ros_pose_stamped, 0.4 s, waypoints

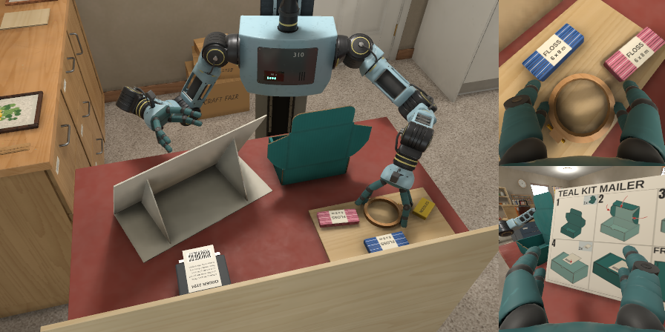R 422 -311 140, 56 82 -7, 82 -57 -5, 112, tips 19 -66 131, 19 66 131, -19 66 131, -19 -66 131. L 616 257 32, 48 -31 -82, -55 -84 0, 112, tips 19 66 131, 19 -66 131, -19 -58 131, -19 57 131. Base. Camera 1354 -88 975, -69 -2 -72, -3 100 0
right_pose: {position: {x: 0.4225, y: -0.3111, z: 0.1399}, orientation: {x: -0.655, y: -0.325, z: -0.595, w: 0.332}}
right_gripper: {position: 0.1117}
right_thumb: {thumb_x: 0.0186, thumb_y: -0.0658, thumb_z: 0.1312}
right_index: {index_x: 0.0186, index_y: 0.0657, index_z: 0.1312}
right_middle: {middle_x: -0.0186, middle_y: 0.0657, middle_z: 0.1312}
right_ring: {ring_x: -0.0186, ring_y: -0.0657, ring_z: 0.1312}
left_pose: {position: {x: 0.6161, y: 0.2567, z: 0.0320}, orientation: {x: 0.914, y: -0.271, z: 0.289, w: 0.086}}
left_gripper: {position: 0.1117}
left_thumb: {thumb_x: 0.0186, thumb_y: 0.0661, thumb_z: 0.1311}
left_index: {index_x: 0.0186, index_y: -0.0661, index_z: 0.1310}
left_middle: {middle_x: -0.0186, middle_y: -0.0575, middle_z: 0.1314}
left_ring: {ring_x: -0.0186, ring_y: 0.0571, ring_z: 0.1314}
base: {forward: 0.0000, left: 0.0000, turn_left: 0.000}

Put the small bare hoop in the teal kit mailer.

right_pose: {position: {x: 0.4227, y: -0.3112, z: 0.1400}, orientation: {x: -0.655, y: -0.325, z: -0.596, w: 0.332}}
left_pose: {position: {x: 0.6105, y: 0.2613, z: 0.0726}, orientation: {x: 0.915, y: -0.267, z: 0.290, w: 0.085}}
left_middle: {middle_x: -0.0186, middle_y: -0.0390, middle_z: 0.1342}
left_ring: {ring_x: -0.0186, ring_y: 0.0383, ring_z: 0.1342}
base: {forward: 0.0002, left: 0.0002, turn_left: 0.000}
